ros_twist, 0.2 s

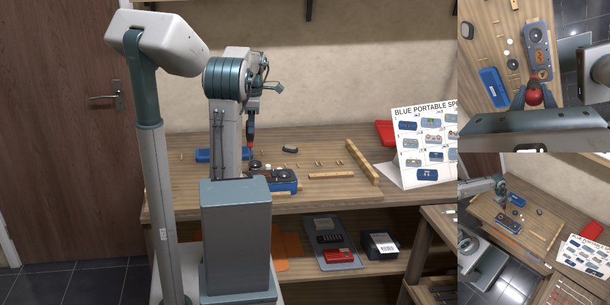R 419 -118 259, 1 3 -100, -99 15 -1, 31. Base. Camera -734 58 820, 87 -7 -49, -10 -99 -2

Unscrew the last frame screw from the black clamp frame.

twist: {linear: {x: 0.004, y: 0.002, z: 0.000}, angular: {x: -0.01, y: -0.03, z: 2.18}}
gripper: {position: 0.000}
cmd_vel: {linear: {x: 0.000, y: 0.000}, angular: {z: 0.00}}
